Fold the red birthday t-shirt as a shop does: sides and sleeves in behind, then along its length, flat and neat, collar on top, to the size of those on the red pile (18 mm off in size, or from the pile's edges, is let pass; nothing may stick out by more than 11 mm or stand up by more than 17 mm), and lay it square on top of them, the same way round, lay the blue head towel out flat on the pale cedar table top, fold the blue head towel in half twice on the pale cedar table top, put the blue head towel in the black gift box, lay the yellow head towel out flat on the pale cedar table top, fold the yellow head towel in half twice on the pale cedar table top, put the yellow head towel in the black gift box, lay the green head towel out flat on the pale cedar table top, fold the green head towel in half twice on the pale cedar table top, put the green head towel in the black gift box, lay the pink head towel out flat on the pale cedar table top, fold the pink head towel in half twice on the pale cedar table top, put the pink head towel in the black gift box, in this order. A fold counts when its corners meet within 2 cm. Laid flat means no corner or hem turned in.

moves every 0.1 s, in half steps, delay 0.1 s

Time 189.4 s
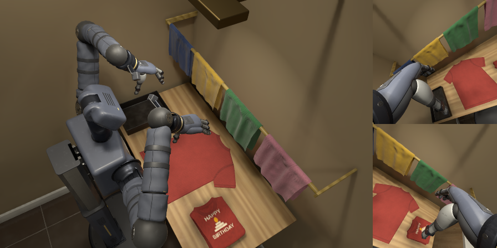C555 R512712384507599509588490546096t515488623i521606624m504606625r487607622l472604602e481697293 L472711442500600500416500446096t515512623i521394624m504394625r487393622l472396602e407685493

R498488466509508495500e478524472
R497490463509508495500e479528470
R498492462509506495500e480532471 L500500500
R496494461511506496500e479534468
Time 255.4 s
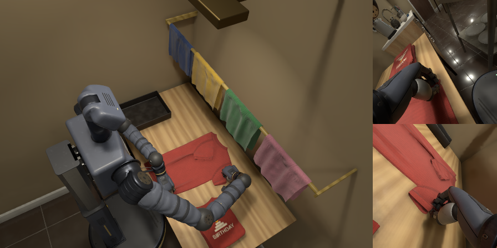C555 R574864413511599509453497588001t516542621i521556623m504559624r488558622l472560609e529800336 L485865391502600497453504588003t516457621i521439624m504439624r488440622l472438609e426825476

R497508505i500496499 L497506507
Rt501508497m500498499l500499500 L498508508i499507499m500503500l500501500
Ri500495499r500499500l500499500 L499508506t501494498m500503499r500502500l500501500
Lt501493498
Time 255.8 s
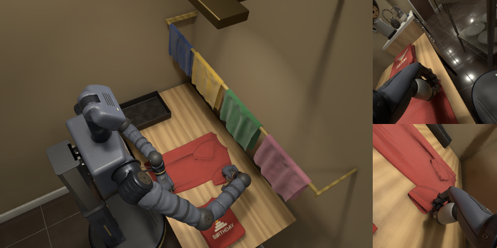C555 R573864414511599509453497588000t516542622i521556624m504558624r488556622l472558609e529800336 L484865391502600497453504588002t516457621i521439625m504440624r487442622l472440609e425825477

Li500507498m500503499r500502500l500501500
Rt501509497l500499500 Lt501492497i500508498
Rr500499500 Ll500501500
R497508501m500498500 Lt501492497m500503499r500501500
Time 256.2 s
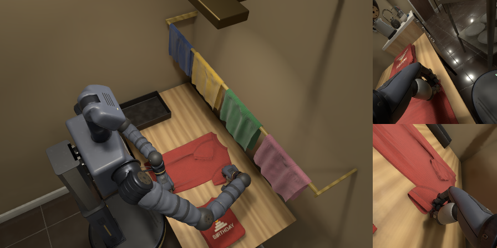C555 R573864414511599509453497588000t516542622i521556624m504558623r488555622l472557609e529800336 L484865391502600497453504588002t516457622i521440625m504441624r487443622l472441609e425825477

Ri499495499 Ll500501500
Lt501491497r500501500
Rt501510496i500494498r500499500l500499500 Li500508497m500503499
Ri500494498 Lr500501500
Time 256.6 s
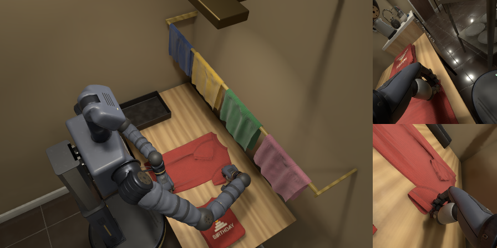C555 R573864414511599509453497588000t516542622i521555624m504557624r488554622l472557609e529800336 L484865391502600497453504588001t516457622i521440625m504441624r487444622l472442609e425825477

R499504502498500499500m500498499 L500506504i500509497l501501500
R497496501497500496500 L500504504
R496482505497500492500 L500498504498498499500
R497470507496500489500m500499500 L497492505496498498500
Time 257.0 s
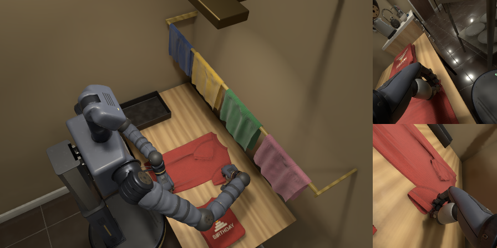C555 R573864414513599508453499588000t516542622i521556624m504556623r488554622l472556609e529799335 L484865392502600497453504588001t516457622i521440625m504441624r487444622l473443609e425825477

R495460511494500489500 L496488505495500497500
R491454514495500487500 L497484505495500497500m501503499r500501500
R489454519495500487500 L497482507493500497500t501490496
R487458523495500487500l501499500 L497482507493500497500
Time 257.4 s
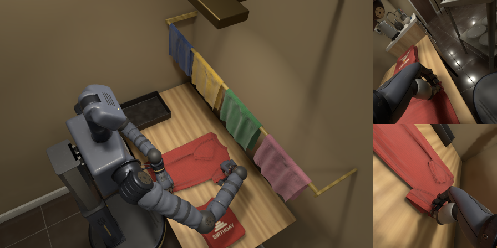C555 R572854417523597504453508588000t516543622i521556625m504556624r488554622l472556609e530796331 L484861393504600492453509588001t516457622i521441625m504442624r487445622l473443609e423825480

R485460528497498488500 L494484508493500497500m500503499
R481462531497498488500 L493486510495500497500
R479466535497500488500 L493488510495500497500
R479470536497500488500 L495490511493500497500
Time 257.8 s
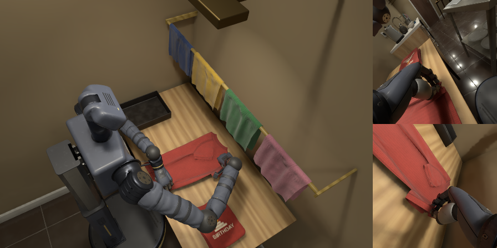C555 R569847422531595502453514587000t516543622i521556625m504556624r488554622l473555609e532794332 L483858394506599488453513587001t516457622i521441625m504442624r487445622l473443609e421824482

R480472539496498489500 L495490511493500497500
R477476540498498490500 L492490512495500497500
R476478542499498488500 L491492514495500497500
R475484544497498488500 L491494514495500497500
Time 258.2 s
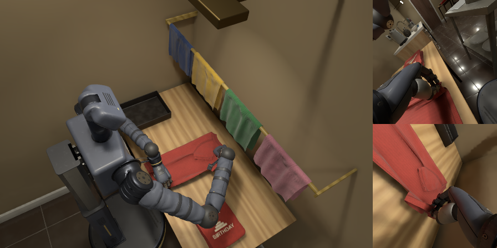C555 R564840432540592501454520587000t516543622i521556625m504556624r488554622l473555609e533793337 L481856397509598483453519586001t516457622i521441625m504442624r487445622l473443609e417823487

R477490544496498489500 L492494512493500497500
R474494545495498491500 L491496514493500497500
R474496545495498491500 L491498514495500496500
R474496545497498492500 L491498514495500497500
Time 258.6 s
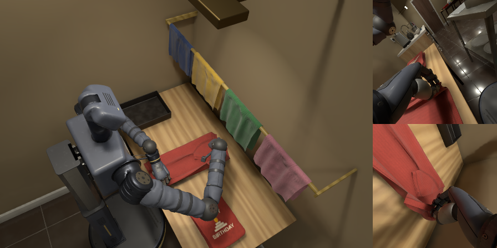C555 R559839440546589498454525585000t516543622i521556625m504556624r488554622l473555609e534794344 L480855399511597479454524586000t516457622i521441625m504442624r487445622l473443609e414822489

R477498544496500494500 L491498514495500497500
R477502544494500495500 L493500515495500497500
R476508546494500495500 L494502513493500497500
R476512546494500495500e498498552 L493504515493500497500
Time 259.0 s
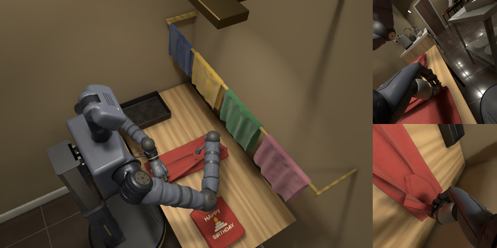C555 R554839451550586495455531584000t516543622i521556625m504556624r488554622l473555609e534795357 L478855402514596474455529584000t516457622i521441625m504442624r487445622l473443609e409820494

R475518544494500495500 L491506514495500497500
R479520541493500497500 L492506512495500497500
R479524541493500497500 L493508510494500495500
R480526539494500495500 L492510512493500497500
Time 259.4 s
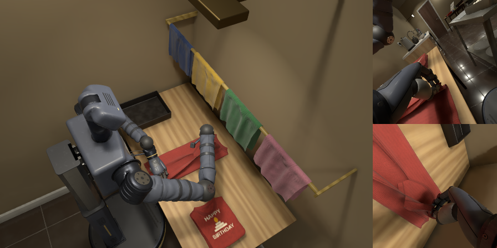C555 R549843460553584490457537582000t516543622i521556625m504556624r488554622l473555609e532795368 L477856405516594470455534583000t516457622i521441625m504442624r487445622l473443609e405818497

R479532536494498495500m500498500 L492510512493500497500
R482536534493498497500 L493512510493500497500
R485540528493500497500r500499500 L495514506493500497500
R487540523493500497500t501510497i499493498m500499499 L497514507495500497500
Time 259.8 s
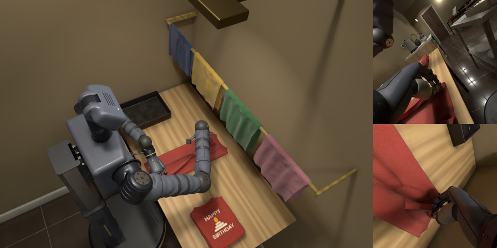C555 R545851467555582485457543580000t516543622i521556625m504555624r488553622l473555609e528797378 L476858407518592465456539581000t516457622i521441625m504442624r487445622l473443609e403815500

R490540517494500495500 L495514506495500497500
R493536515495500496500i500492497m500499499 L496512505495500497500
R495528511496500498500t501511496i500491497m500498499r500499500l500499500 L498512504496500498500
R497520507496500498500 L499508502496500498500
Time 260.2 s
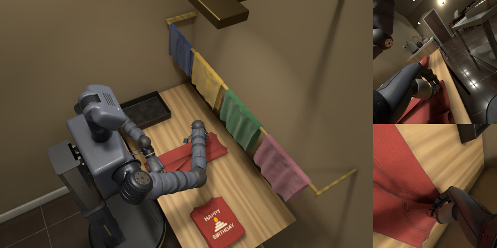C555 R544858470557580482459547578000t516544622i521556625m504555624r488553622l473555609e524799383 L475861408520590462457543579000t516457622i521441625m504442624r487445622l473443609e402814501

R499512502 L500504500
hold
hold
hold
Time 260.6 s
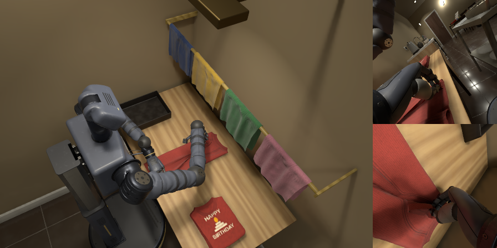C555 R544860470558579481459548577000t516544622i521556625m504555624r488552622l473554609e523799384 L475862408521590461457544579000t516457622i521441625m504442624r487445622l473443609e402814502

R500500500
hold
hold
hold
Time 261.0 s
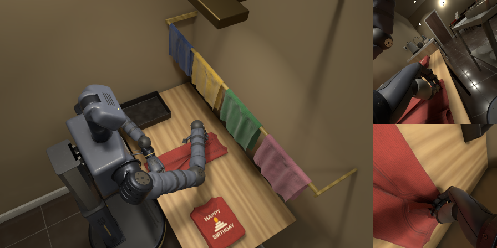C555 R544860470558579481459548577000t516544622i521556625m504555624r488552622l473554609e523799384 L475862408521590461457544579000t516457622i521441625m504442624r487445622l473443609e402814502

R502494496502500501500 L499498497503500499500
R503488493
R507480485504500502500 L501494494504500502500
R508474482505500503500 L503492493505500503500
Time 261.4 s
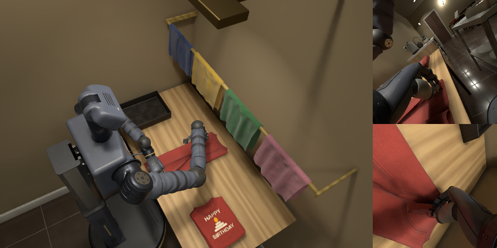C555 R544857469557580482459547578000t516544622i521556625m504555624r488552622l473554609e524799382 L475861408520590463457543580000t516457622i521441625m504442624r487445622l473443609e402815501

R511470476507500503500 L504492491505500503500
R515466472506500505500 L502492490505500503500
R516466470506498505500 L503490488507500503500
R514468469507498503500 L506490487507500503500
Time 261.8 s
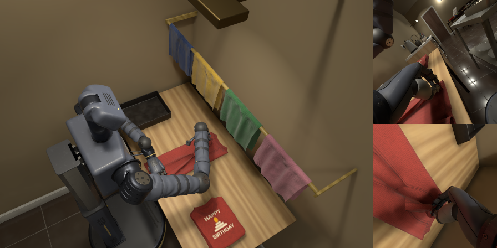C555 R547850463555583487457541580000t516544622i521556625m504555624r488552622l473554609e529798374 L476859406518592467456538581000t516457622i521441625m504442624r487445622l473443609e403817498

R515470467509500504500 L506492487507502503500
R516472466508500506500 L506494487509502504500
R519474465508500506500 L507494485511500505500
R519474465509500504500 L508494484511500505500
